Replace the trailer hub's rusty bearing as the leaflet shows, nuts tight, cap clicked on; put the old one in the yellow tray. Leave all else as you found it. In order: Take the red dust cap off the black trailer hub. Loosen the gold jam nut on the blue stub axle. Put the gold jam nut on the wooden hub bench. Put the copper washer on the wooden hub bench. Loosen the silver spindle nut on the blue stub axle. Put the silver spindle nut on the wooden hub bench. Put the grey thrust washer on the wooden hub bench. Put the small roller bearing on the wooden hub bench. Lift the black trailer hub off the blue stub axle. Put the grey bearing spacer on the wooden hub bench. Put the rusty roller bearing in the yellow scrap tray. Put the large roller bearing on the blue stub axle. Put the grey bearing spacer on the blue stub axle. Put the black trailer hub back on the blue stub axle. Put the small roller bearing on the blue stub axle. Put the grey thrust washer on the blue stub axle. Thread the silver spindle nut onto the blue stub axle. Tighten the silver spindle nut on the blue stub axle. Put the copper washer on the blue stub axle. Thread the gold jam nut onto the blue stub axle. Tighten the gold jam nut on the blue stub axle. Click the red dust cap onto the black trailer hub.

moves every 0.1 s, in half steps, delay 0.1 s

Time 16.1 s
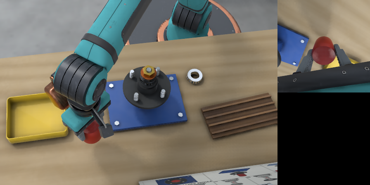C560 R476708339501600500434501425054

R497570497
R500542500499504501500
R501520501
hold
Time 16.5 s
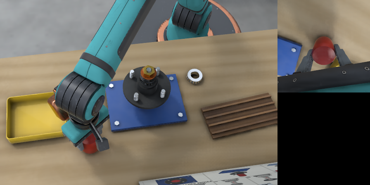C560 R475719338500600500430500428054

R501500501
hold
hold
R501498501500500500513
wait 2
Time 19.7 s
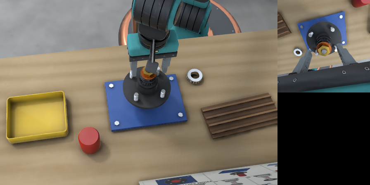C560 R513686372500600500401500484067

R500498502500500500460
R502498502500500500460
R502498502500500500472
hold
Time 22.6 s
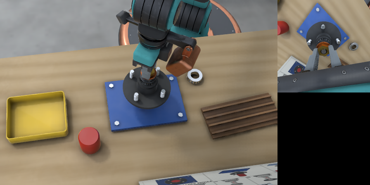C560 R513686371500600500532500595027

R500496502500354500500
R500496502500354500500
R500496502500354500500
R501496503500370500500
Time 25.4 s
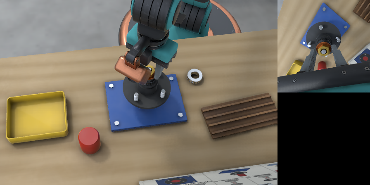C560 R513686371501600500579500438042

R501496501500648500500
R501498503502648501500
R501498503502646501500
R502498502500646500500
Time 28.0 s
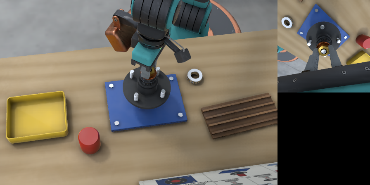C560 R513686371500600500463500407027

R502498502500350500500
R502498502500350500500
R501498502500350500500
R501498503500350500500
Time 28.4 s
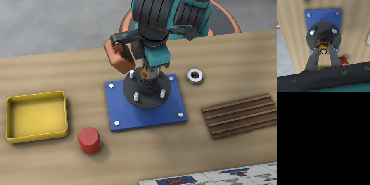C560 R513686371500600500544500410027

R500498503500350500500
R501498502500350500500
R501498502500350500500
R501498502500350500500
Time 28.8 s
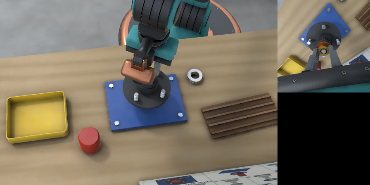C560 R513686371500600500596500472027

R502498502500350500500
R502498502500350500500
R501498503500350500500
R501498503500350500500
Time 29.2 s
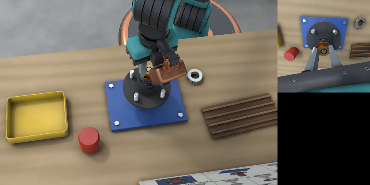C560 R513686371500600500586500552027

R500498503500350500500
R501498502500350500500
R501498502500350500500
R500498502500350500500
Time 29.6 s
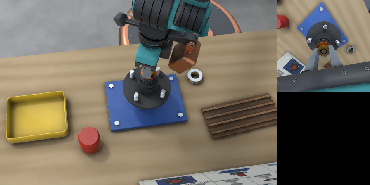C560 R513686371500600500519500598027

R502498502500350500500
R502498502500350500500
R501498503500378500500
R500498503500422500500
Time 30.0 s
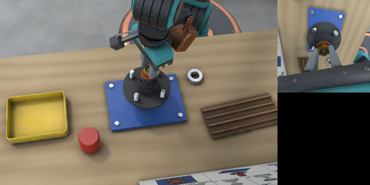C560 R513686371500600500441500581027

hold
hold
hold
hold
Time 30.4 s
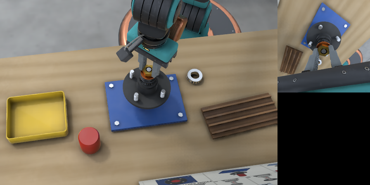C560 R513686371500600500417500556027

R501498502500532500515
R501498502500568500500
R501498502500606500500
R501498501500628500500
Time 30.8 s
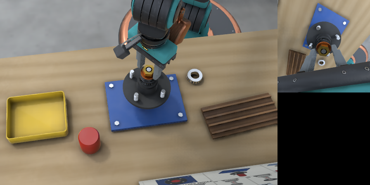C560 R513686371500600500430500572042

R502498501500640500500
R501498503500646500500
R501498503500646500500
R502496502500648500500
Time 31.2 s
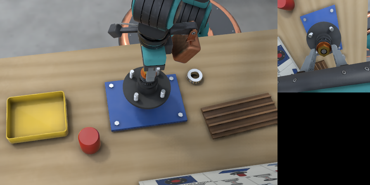C560 R513686371500600500499500600042

R502496502500648500500
R501496502500648500500
R502498504498648501500
R503498503498646501500
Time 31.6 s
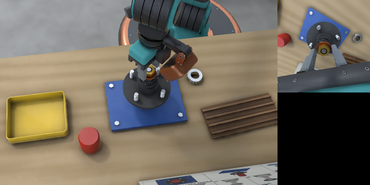C560 R513686371500600501572499569042

R502498504499646502500
R501498503500646500500
R501498502500648500500
R502498502498648500500
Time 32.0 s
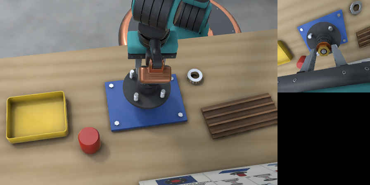C560 R513686372500600500600500495042

R502496502498648500500
R501496502498648501500
R501498502500648500500
R501498501500648500500
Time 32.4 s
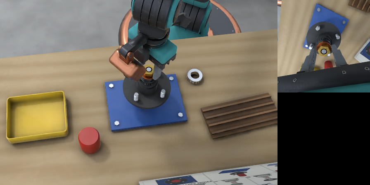C560 R513686372500600500564500423042

R502498501500646500500
R501498503500646500500
R502498502502648500500
R502498502502648500500
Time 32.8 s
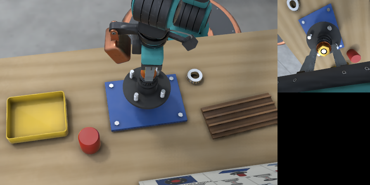C560 R513686372500600500489500401042

R500498502500648500500
R501498502500644500500
R501496502500610500500
R501496501500566500500
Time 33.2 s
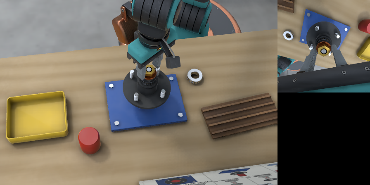C560 R513686372500600500420500440042

hold
hold
hold
hold
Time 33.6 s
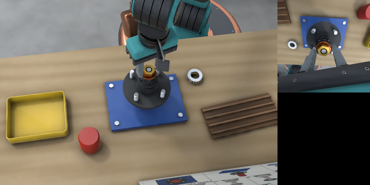C560 R513686371500600500410500456042

R501498503500500500460
R501498503500500500460
R501498503500500500471
hold
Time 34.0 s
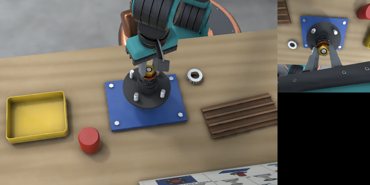C560 R513686371500600500410500456027

R501498503500482500500
R501498503500440500500
R501498503500398500500
R501498503500368500500
R502498501500356500500
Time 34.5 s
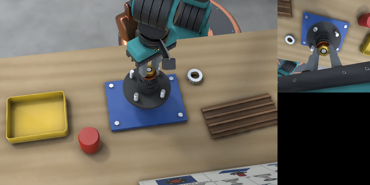C560 R513686371500600500423500436027

R501498502500350500500
R501498502500350500500
R501498502500350500500
R502498502500350500500
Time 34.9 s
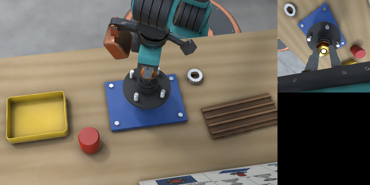C560 R513686371500600500494500400027

R502498502500350500500
R501498503500350500500
R501498503500350500500
R501498501500350500500
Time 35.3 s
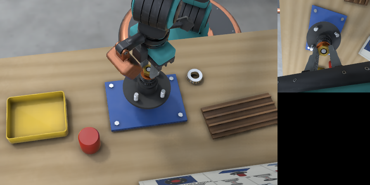C560 R513685371500600500569500428027

R501498502500350500500
R501498502500350500500
R500498502500350500500
R502498502500350500500
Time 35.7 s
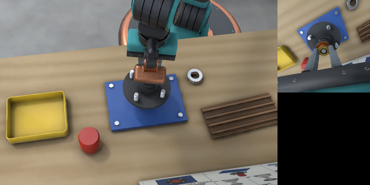C560 R513685371500600500600500502027

R501498502500350500500
R501498503500350500500
R500498503500350500500
R501498502500350500500
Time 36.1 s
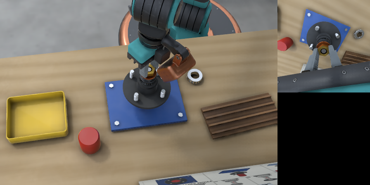C560 R513685371500600500566500575027

R501498502500350500500
R501498502500350500500
R500498502500348500500
R502498502500348500500
